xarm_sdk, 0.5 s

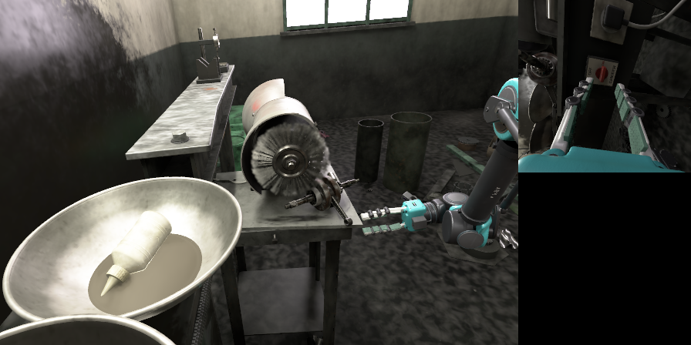R 255 -699 607, 98 -4 -17, -17 0 -99, 44. Camera 559 63 1206, 2 -89 -46, -100 1 -7
arm.set_servo_cartesian([254.8, -698.7, 607.0, -99.9, -0.2, -92.4])
arm.set_gripper_position(324)

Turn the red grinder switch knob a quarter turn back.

arm.set_servo_cartesian([302.4, -701.5, 603.4, -99.9, -0.2, -92.3])
arm.set_gripper_position(266)
